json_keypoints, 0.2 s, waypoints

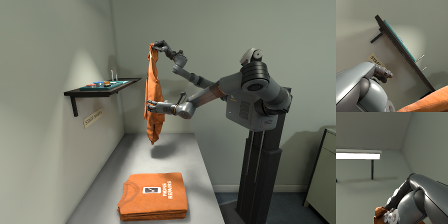R 587 -344 843, 99 11 4, 3 -58 82, 2, tips 18 30 124, 24 49 124, 6 49 125, -13 48 121. L 615 -136 497, 6 -100 0, -100 -6 0, 96, tips 17 13 122, 29 -106 123, 6 -107 125, -18 -107 121. Base. Camera 808 785 722, -26 -92 -29, -96 27 -2
{"right": {"points": [468.1, -356.9, 838.0, 586.9, -337.3, 833.7, 587.6, -350.1, 851.9], "thumb": [17.7, 30.0, 123.5], "index": [23.6, 48.6, 124.3], "middle": [5.6, 49.0, 124.6], "ring": [-12.6, 47.8, 121.4]}, "left": {"points": [607.5, -16.6, 496.2, 557.2, -140.0, 496.8, 673.0, -132.7, 496.3], "thumb": [16.9, 12.7, 122.0], "index": [29.1, -106.0, 123.5], "middle": [5.6, -107.0, 124.6], "ring": [-18.0, -107.0, 121.0]}, "base": [0.0, 0.0, 0.000]}

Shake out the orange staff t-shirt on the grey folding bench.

{"right": {"points": [467.7, -356.5, 838.3, 586.6, -337.5, 835.1, 587.2, -349.0, 851.4], "thumb": [20.0, 57.7, 113.3], "index": [22.4, 31.8, 116.3], "middle": [5.6, 40.0, 119.6], "ring": [-12.2, 48.5, 121.3]}, "left": {"points": [611.6, -23.1, 494.6, 559.1, -145.6, 495.1, 675.0, -140.3, 494.6], "thumb": [16.9, 8.2, 123.5], "index": [28.6, -101.5, 124.5], "middle": [5.6, -102.0, 124.6], "ring": [-17.5, -102.0, 121.0]}}
